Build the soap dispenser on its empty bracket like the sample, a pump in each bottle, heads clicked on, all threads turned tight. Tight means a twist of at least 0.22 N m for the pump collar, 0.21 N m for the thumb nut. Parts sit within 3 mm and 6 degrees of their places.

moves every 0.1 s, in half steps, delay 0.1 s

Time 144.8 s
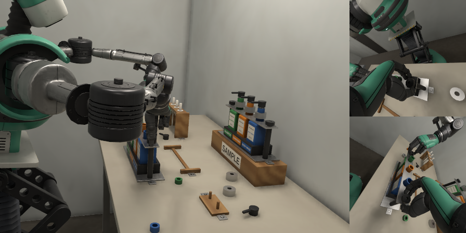C516 R490590500500600500485500599033t516523625i524571626m506571625r490542557l478541551e480540393 L472589565500600500552500585033t516477624i524430625m506429625r490459557l478459551e409536598

R499500502500396500500i500501500m500501500r500499506l501499505 L497502501500386500500t500501500l500501503
R500498500500394500500e545508574 L499500502500382500500m500499500r500502504l500501505e396494536
R500500500500394500500r500500504l500500503 L499500502501382498500
R500500500500400500500r500500502 L497498501499390497500r500500502l501500504
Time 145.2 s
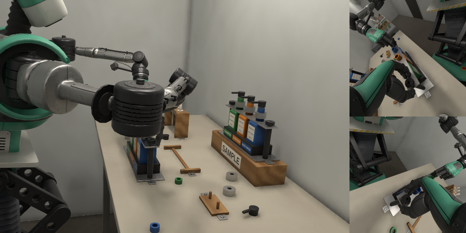C516 R490590500500600500422500562039t515520625i524574626m506574625r490541563l478540557e488542405 L472590565499600501471499596037t515480624i524427625m506427625r490460563l478461557e390537607

R498500499498408499500r500500502l500500502e529502581 L497498498499400497500r500500502l501500502e427482510
R500500500498414499500 L498498499499406497500
R501500498498418499500l501500501 L499498497501410498500r500500502
R501500498498420499500t500502500i500499500m500499500r500499501 L499498497500414500500i500501500
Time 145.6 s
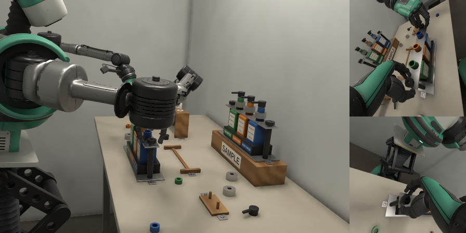C516 R490590500500600501400500493039t515520625i524574626m506573625r490541565l478540559e495543425 L472590565499600501411499545038t515480624i524427625m506427625r490460565l479461559e373532610

R501500498498428499500t500507500i500493500m500494500e509492556 L501498498499420497500t500494500i500506500m500505500
R500500500498440499500i500489500m500490500e507482545 L502498501501430498500t500490500i500510500m500510500
R500500500498460499500t500506500i500494500m500495500 L502498501501452498500t500496500i499502500m500502500
Rt500501500i500495500m500495500 L501498498500478500500i500502500m500501500
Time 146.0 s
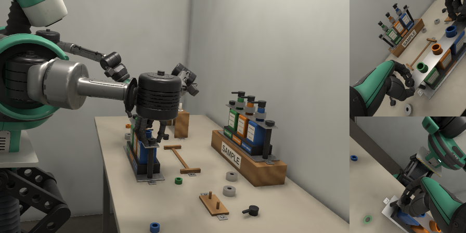C516 R490590500500600500412500453026t515525625i524566626m506566626r490540566l479539559e497542433 L472590565500600500400500501025t516473624i524434626m506433625r490460566l479461560e373531609

Rt500506498i499499499m500500499 Lt500499500i500502500m500501500
Rt500511497i499496498m500497498r500501498l500500498 Lt500493499i500506499m500505499r500499499l500500499
R500500500500514500500t501516495i499495498m500495497r500500497 L500500500500516500500t501488497i499507498m500507498r500500497l500500497
R498498499500532500500l501500497 L498500499500540500500l501500497e484496502
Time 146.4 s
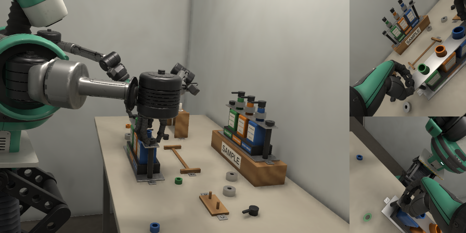C516 R490590500500600500413500451023t516527624i523564625m506565625r490540565l478539558e497541435 L472590565500600500400500497023t515472624i524435625m506433625r490460565l479461559e375531609

R498498499500552500500t501514496i499494498m500494498r500500497e496498462 L497500501500562500500t501489497i499506499m500506498r500500497
R497498501500568500500t501512497i499495499m500495498r500500497l501501498 L497500501500576500500t500489497r500500497l501499497
R497498501501578498500m500495499l501501498 L497500501500584500500t499488497i499507498m500507498
R497498501503582499500t501509498i499496499m500496499r500500497l500500498 L500500500500590500500r500500497
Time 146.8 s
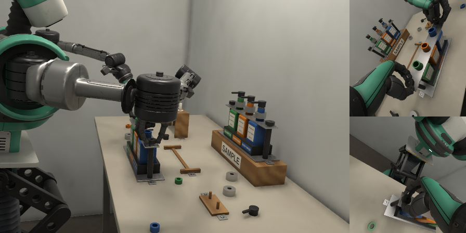C516 R490590500500600499401500490022t515527624i524564625m506565625r490540561l479540555e496541428 L472590565500600501409500542021t516471624i524436626m507434625r490460561l479461555e373531609

R497498501502582501500l500500498e480496428 L500500500499592502500r500500497l500500498
R499498502500588500500r500501497l500500498 L499500502499598502500l500500498
R500498500501598498500t501510498i500497499l500501498 L499500502498608499500
R500498500503604499500 L500500500498616499500t499487496r500499498l500499498
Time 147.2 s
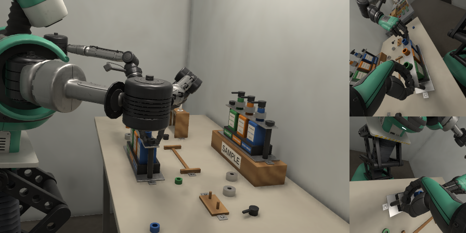C516 R490590500500600499414501551023t515527624i523564625m506565625r490540558l479540553e492541413 L472590565499600501458499591021t516471624i524436625m507434625r490460558l479460553e382534609

R500498500503606499500r500501498l500501499e455488421 L501500498500618500500
R500498500502604501500t501511497i499495499m500495498l500501499 L501500498499616502500
R500498500502600501500i499496499r500501499 L501500498501612503500r499498499l500499499e595496452
R501496498503592499500t501512497i499495499m500494498r500502499 L501498498502602501500
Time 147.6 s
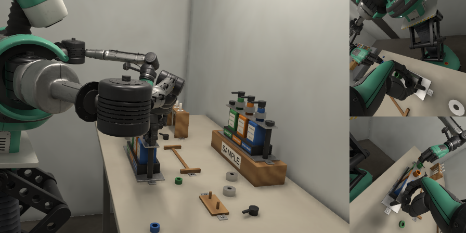C516 R490591500500600499474501596022t515528624i524564625m506566625r490541556l478542551e483539397 L472590565500600499540501592021t516472624i524437625m507435625r491459557l479459551e401538603

R501496498503574499500t501513497i499494499 L501498498503584499500
R503496499502552501500 L501498498502560501500
R502496501500528500500t501510498i499495499 L501498498502532501500
Rt501509498m499495498
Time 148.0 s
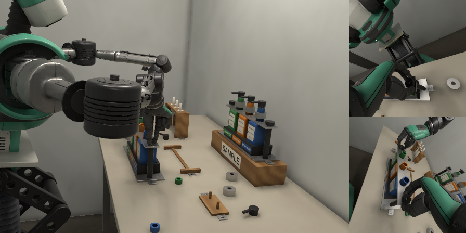C516 R490590500499600500521500598022t515528624i524564625m507566625r490543556l478542551e479539392 L472590565499600499581501558021t516472624i524437625m507435625r490458556l478458551e414538595

Rt501511497i499495498m499494498
Rt502513497 L499498497
Rt501509498i499496499m500496499 Lt498491498i499503499m500503499
Rt500502500i500499500m500499500 Lt500498500i500501500m500501500
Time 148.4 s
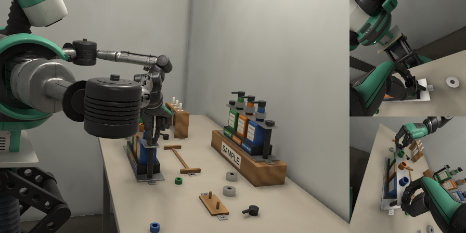C516 R490590500500600500523500597022t516527624i524564625m506565625r490543556l478542551e479539392 L472590565499600499582501557021t517472624i524437625m507435625r490458556l478458551e415538594

R501498498t500499500i500501500m500501500 Lt500501500i500499500m500499500
Rt500498500i500501500m500502500 Lt500501500i500499500m500498500
R501498498500494500500t500498500i500502500m500503500 L501500498501494498500t499501500i500498500m500497500
R501500498500476500500t500498500i500503500m500503500 L500500500501472498500t499502500i500497500m500497500e484494514
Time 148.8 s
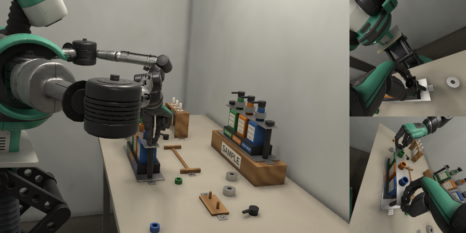C516 R490590500500600500522500598026t516525625i524566625m506567625r490543556l478542551e479539392 L472590565499600500582501557025t517475624i524435625m507434625r490458556l478458551e415537594

R498500499499452502500t500494500i500508500m500506500r500499502l500499501 L499500502501444498500t499505500i500492500m500494500r500501502l500501501
R498500499497428501500t500495500r500497503l500500503 L499500502501418498500t499506500r500503503l500502505
R499500502498412499500i499504500r500499505l500499504e528498534 L499500502500400500500t499503500r500501506l500501504e428502542
R499500502500400500500t500499500r500499503l501497504 L498500503500390500500t499501500r500501504l501502504
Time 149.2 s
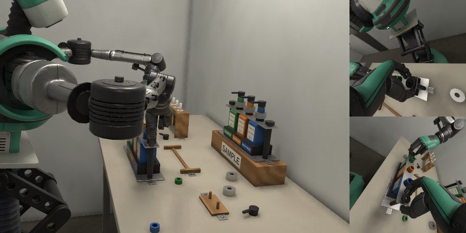C516 R490590499500600499482501598038t515520625i524573626m506573625r490541558l478541553e481539393 L472590565500600501548499587037t516480624i524428625m507428625r490460559l478460553e408538599

R499500502500394500500r499501505l501498505 L499500502501386498500r500500503l501501504
R497500501499394502500r500499505 L497502501501384498500r500500502l501501504e395492535
R500500500499394502500r500499505 L497498501499384497500r500500502l500499503
R500500500500402500500l500500502 L498496499499392497500r500500502l500500502
